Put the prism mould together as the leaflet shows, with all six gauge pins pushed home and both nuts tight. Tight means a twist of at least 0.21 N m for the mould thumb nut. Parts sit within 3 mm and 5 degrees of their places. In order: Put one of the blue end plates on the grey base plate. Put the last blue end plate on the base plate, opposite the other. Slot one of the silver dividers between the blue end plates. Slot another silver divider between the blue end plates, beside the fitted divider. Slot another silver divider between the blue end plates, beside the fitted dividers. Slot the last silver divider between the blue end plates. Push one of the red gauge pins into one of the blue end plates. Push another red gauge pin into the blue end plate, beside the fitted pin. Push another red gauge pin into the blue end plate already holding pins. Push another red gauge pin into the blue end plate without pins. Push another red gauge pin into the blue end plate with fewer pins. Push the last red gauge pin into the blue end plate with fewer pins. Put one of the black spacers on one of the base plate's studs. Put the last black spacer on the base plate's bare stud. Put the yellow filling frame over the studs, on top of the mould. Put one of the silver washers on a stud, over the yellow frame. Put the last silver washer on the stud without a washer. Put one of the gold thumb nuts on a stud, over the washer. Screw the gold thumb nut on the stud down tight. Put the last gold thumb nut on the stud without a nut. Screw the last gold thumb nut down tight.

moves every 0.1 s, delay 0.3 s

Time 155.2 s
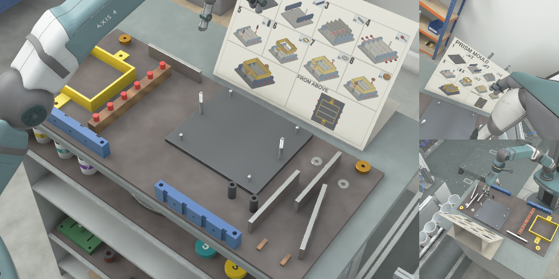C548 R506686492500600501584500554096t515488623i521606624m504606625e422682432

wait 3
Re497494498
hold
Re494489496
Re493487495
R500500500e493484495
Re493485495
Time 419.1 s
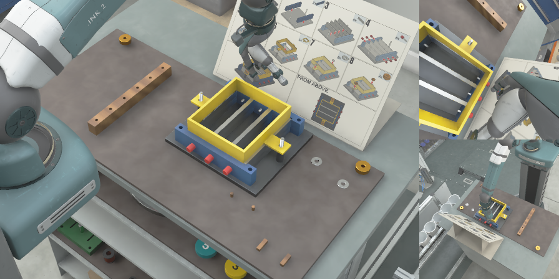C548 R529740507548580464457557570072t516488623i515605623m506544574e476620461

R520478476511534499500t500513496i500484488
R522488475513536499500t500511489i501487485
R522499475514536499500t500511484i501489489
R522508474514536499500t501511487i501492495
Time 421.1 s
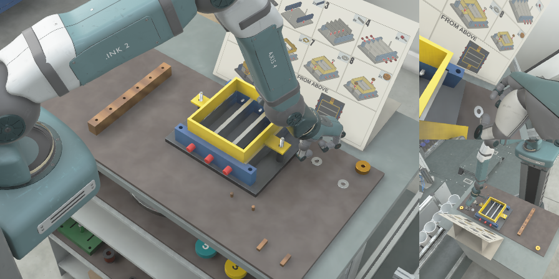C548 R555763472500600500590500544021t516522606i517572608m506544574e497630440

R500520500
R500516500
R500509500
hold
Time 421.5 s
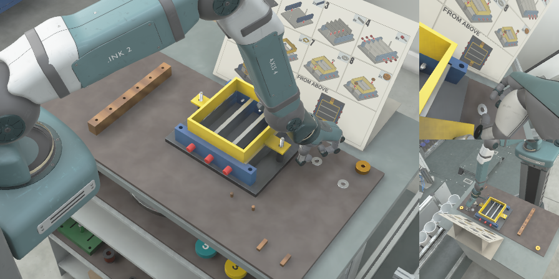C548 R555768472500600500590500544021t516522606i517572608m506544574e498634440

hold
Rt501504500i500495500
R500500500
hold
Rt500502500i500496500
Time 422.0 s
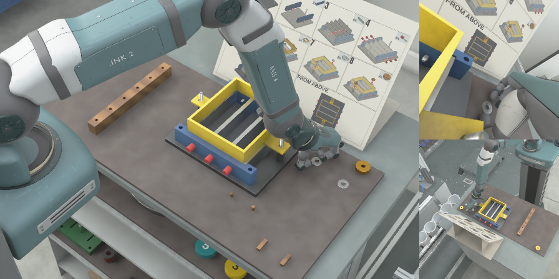C548 R555771472500600500590500544021t516522606i517572607m506544574e498638441

Rt500502501i500496501
Rt500502500i500496500
Rt501503500i501495500
Rt501503500i501495500
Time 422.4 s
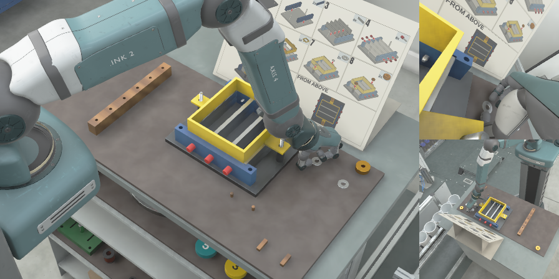C548 R555771473500600500590500544014t517526606i517567607m506544574e498638441

Rt500503500i500495500
Rt500500499i500499499
Rt500503498i500497498m500500497
hold
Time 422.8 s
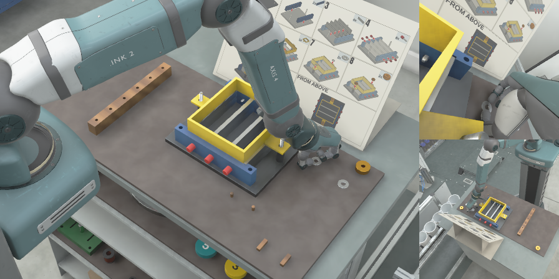C548 R555771473500600500590500544009t518529607i518562608m506544574e498638441

Rt500504499i501496499m500500497
Rm500500497
R501501500m500500497
Rm500500497
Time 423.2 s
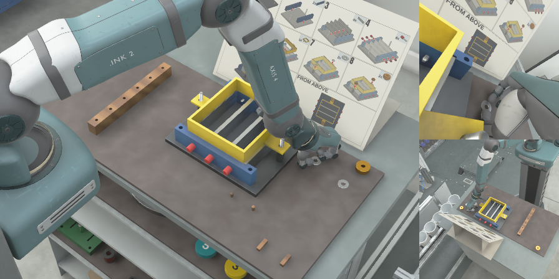C548 R555771472500600500590500544009t518530607i518562608m506544571e498638441

hold
Rm500500497
hold
R500497500
R500490500
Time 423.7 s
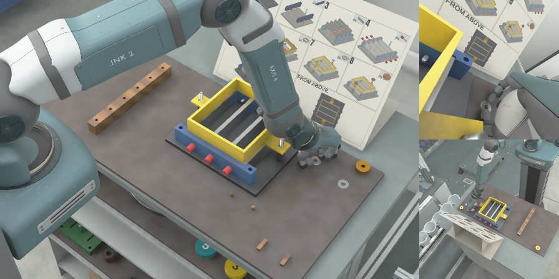C548 R555771472500600500590500544009t518530607i518562608m506544567e498638441

R500485500
R500483499
R500486500
R500493500
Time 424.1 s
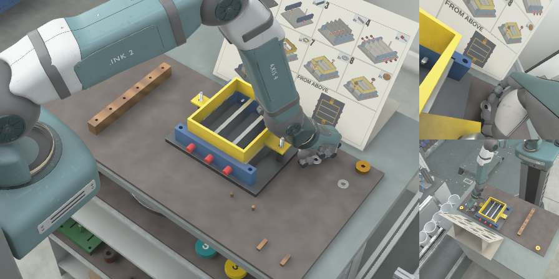C548 R555770473500600500590500544009t518530607i518562608m506544565e498636441

hold
hold
R492486499500499499500
R482472499500498499500
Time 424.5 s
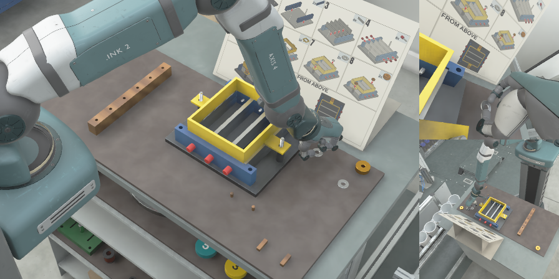C548 R555763472500600500590500544008t518530607i518562608m506544565e497631440

R473462498499496498500
R468462498499495498500
R467468498499495498500
R470478499499496499500
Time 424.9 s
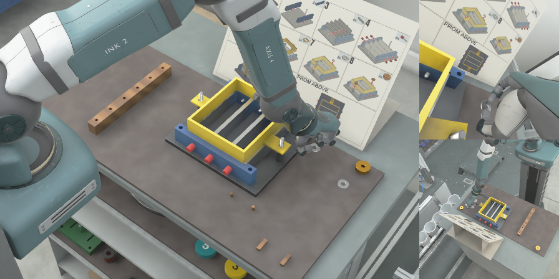C548 R552758472501600500589499545008t518530607i518562608m506544565e494625440

R478493499499497499500
R487505500500498500500
R494508501500499500500
hold
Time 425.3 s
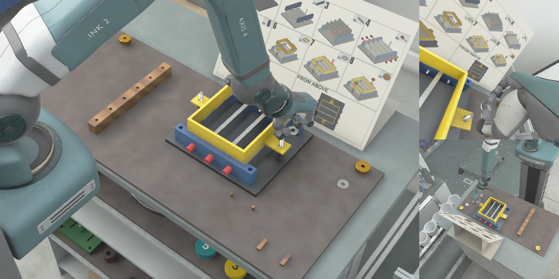C548 R539744471505600499586496551008t518530607i518562608m506544565e486610439

hold
hold
hold
R500504500499499500500
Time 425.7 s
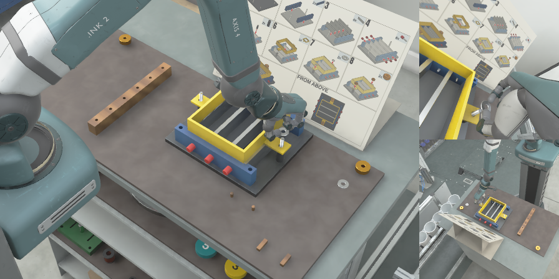C548 R535746471505600499585496553008t518530607i518562608m506544565e486611440

R500508499499498499500
R500510499499498499500
R500508499
R501505500
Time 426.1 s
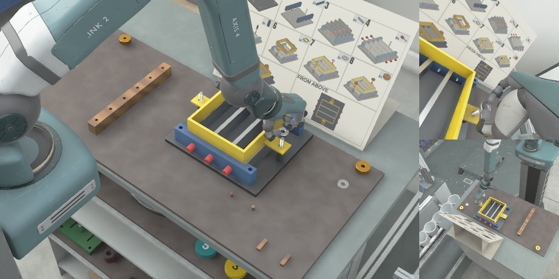C548 R535746471505600498584496554008t518530607i518562608m506544565e486611440

R501503500
R501502500
R501502500
hold
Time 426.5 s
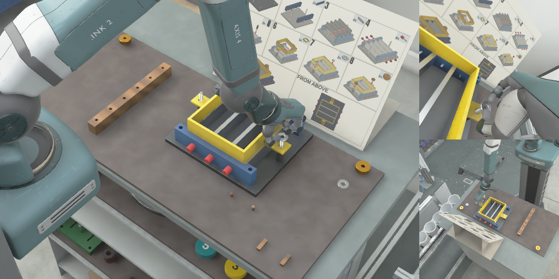C548 R535750471506600497583496555008t518530607i518562608m506544565e488614441

R499501500
R498500500
R497500500
R499500500
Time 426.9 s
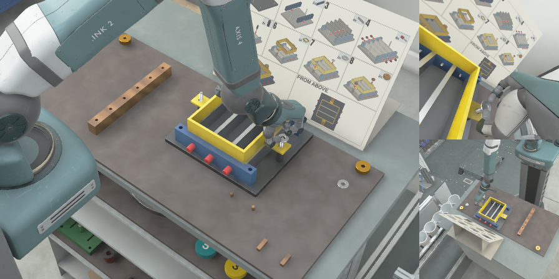C548 R536751471506600497583496555008t518530607i518562608m506544565e488615441

R500501499
R501502499
R502502500
hold
